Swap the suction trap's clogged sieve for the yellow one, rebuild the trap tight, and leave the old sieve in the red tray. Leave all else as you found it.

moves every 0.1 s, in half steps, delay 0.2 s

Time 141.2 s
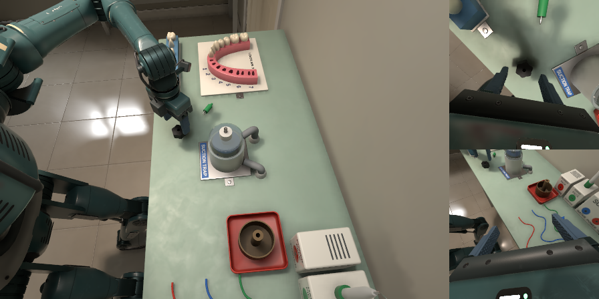C559 R459613236543561567590473467110e389635179 L463640356499600500576500435064e419585417

L500546500e498512500
L498548502e500510498
L500532502
L500518500
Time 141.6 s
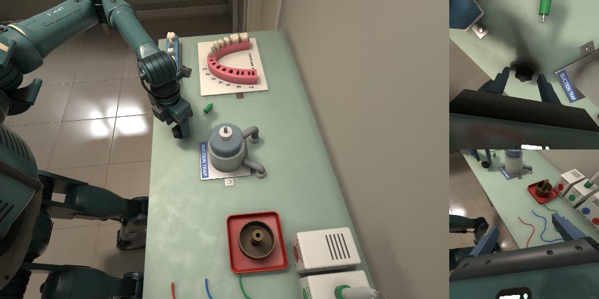C559 R459612236543561567590473467110e389635180 L463647357500600500576500435058e419587417

hold
hold
L500500500500500500460
L500500500500500500460
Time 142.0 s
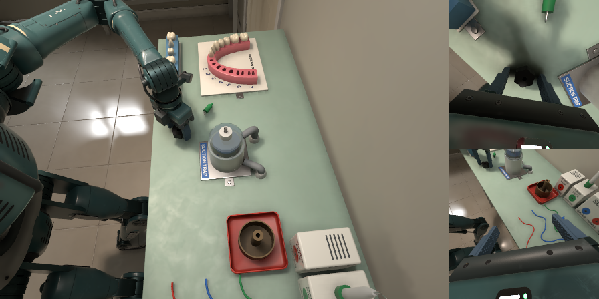C559 R459612236543561567590473467110e389635179 L463649357500600500576500435058e419588417

L500500500500500500460
L500500500500500500460
L500500500500500500490
L500500500500500500490
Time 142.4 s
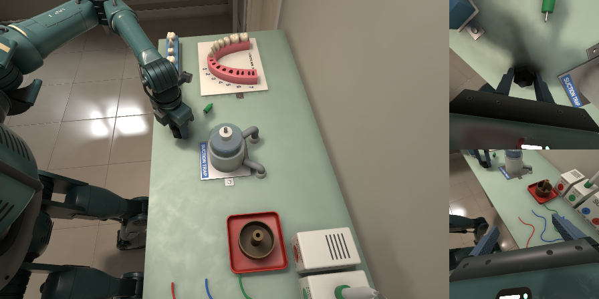C559 R459612236543561567590473467110e389635179 L463649357500600500576500435041e419588417

L500500500500500500490
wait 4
L500468500500494500500
L500434498500484500500
L504406498500472500500
L508396494500464500500
L519398489500460500500
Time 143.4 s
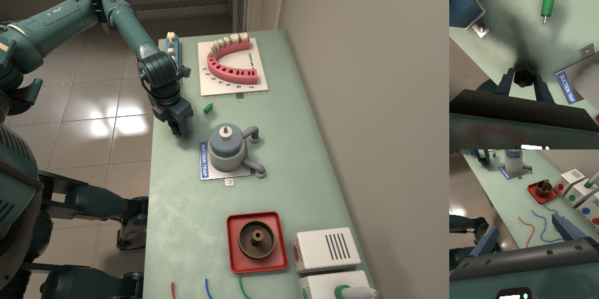C559 R459612236543561567590473467110e389635179 L463640356500600500580500440041e419584417

L525406483500458500500
L533420480500458500500e536460474
L542432474500460500500
L550446469500460500500
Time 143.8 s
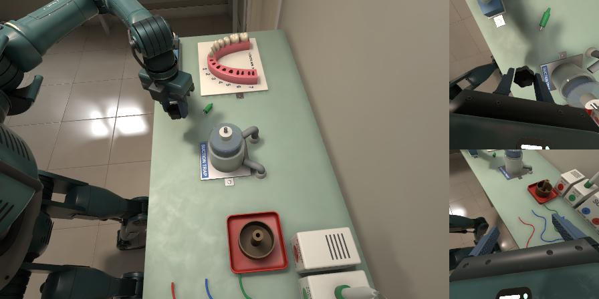C559 R459613236543561567590473467110e389635179 L467620354501600500594499466041e425577413

L558456463500460500500
L567470456500458500500
L575482452500458500500e554468437
L583494447500460498500e552468431
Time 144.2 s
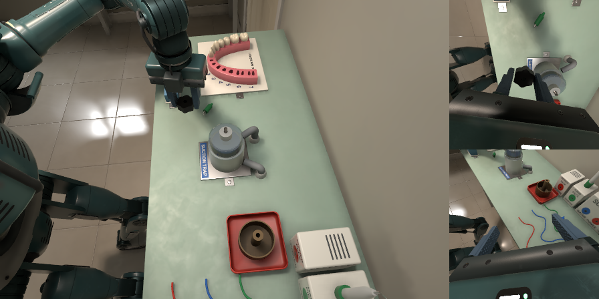C559 R459612236543561567590473467110e389635179 L479608346499600500600501498041e435571403

L585502447500464498500e551474425
L565518458500474498500e537498444
L538526476500484498500
L514520493
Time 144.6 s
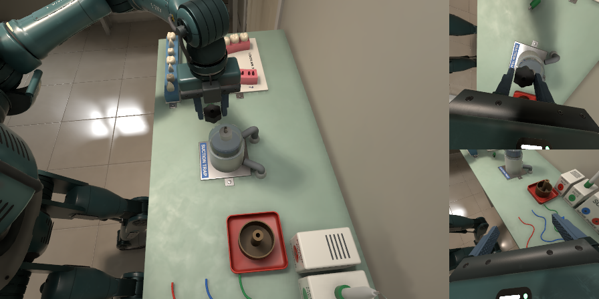C559 R459613236543561567590473467110e389635179 L494608336499600500598501522041e445566389

hold
L500502500
hold
hold
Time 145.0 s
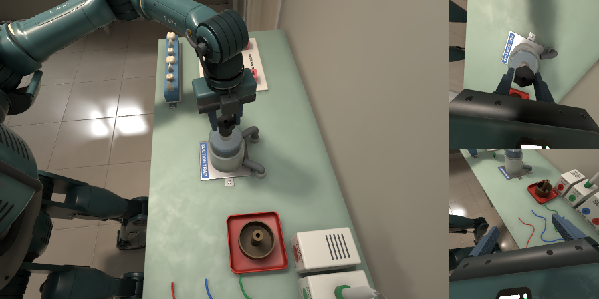C559 R459613236543561567590473467110e389635180 L497611334500600500596500526041e446568388

L500504502
L500506502
L500512502
L500514500
L500516500
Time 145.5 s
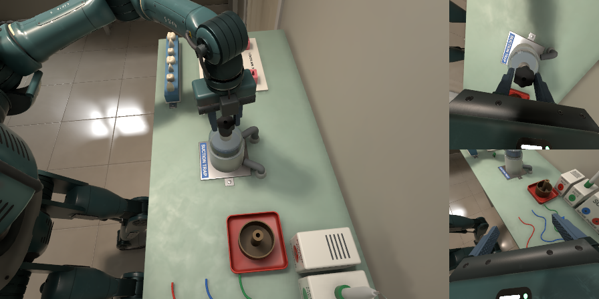C559 R459612236543561567590473467110e389635180 L497612335500600500596500526041e446568388

L500514500
L498510500
hold
hold
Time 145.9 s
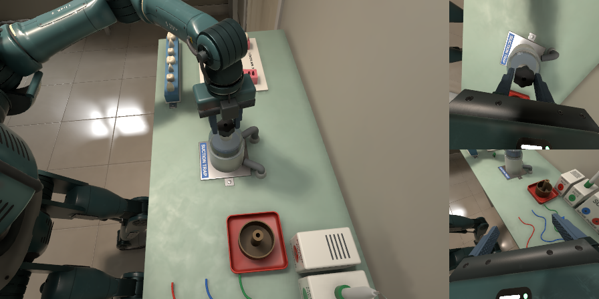C559 R459612236543561567590473467110e389635180 L497615335500600500596500526041e446569389

L500502500500544500500
L500502500500588500500
L500502500500612500500
L498502500500614500500
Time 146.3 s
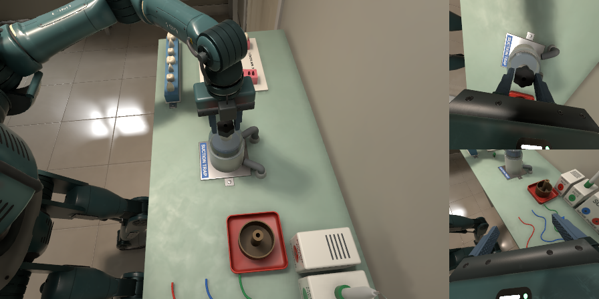C559 R459613236543561567590473467110e389635180 L497615335500600500600500497041e446570389

L498502500500614502500
L498502500500612502500
L498502500500612502500
L496502500502614502500
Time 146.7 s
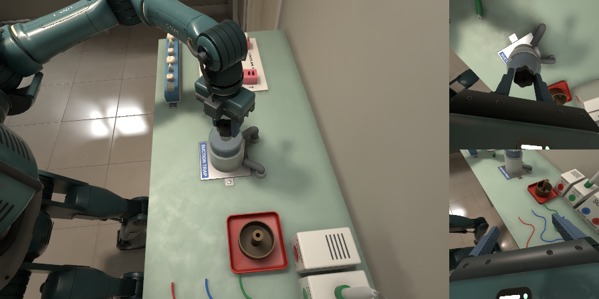C559 R459613236543561567590473467110e389635180 L498615335501600500567499426041e446571389

L496502502502614502500
L496502502502614502500
L496502502502612502500
L496502504504612502500
